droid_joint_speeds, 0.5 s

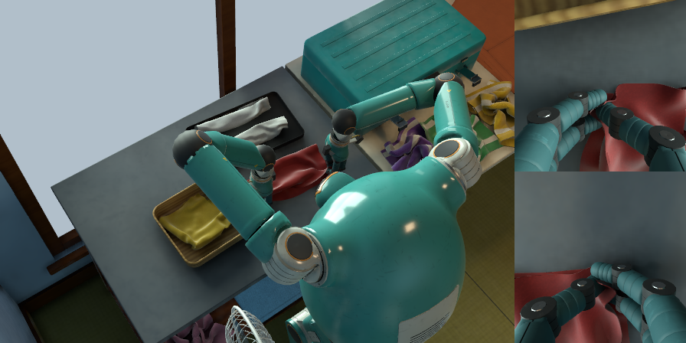R joints 64 57 -71 122 67 -80 -95, 350 -155 802, 2 4 -100, -99 10 -1, 0, tips 0 -2 145, 12 0 145, -12 4 148. L joints 110 39 -122 114 -95 43 86, 366 93 801, 1 0 -100, 99 -15 1, 0, tips 0 5 144, 12 -2 148, -12 -3 146. Torso joints 475. Base. Camera -393 620 2466, 43 -29 -85, -53 -85 2

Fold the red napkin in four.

[-0.01, 0.00, 0.00, 0.01, -0.01, 0.00, 0.01, 1.00, 0.000, 0.000, 0.000, 0.000, 0.000, 0.000, 0.000, 0.000, 0.000, 0.00, 0.02, -0.02, 0.09, -0.09, 0.00, 0.10, 1.00, 0.000, 0.000, 0.000, 0.000, 0.000, 0.000, 0.000, 0.000, 0.000, 0.000, 0.000, 0.000, 0.000]
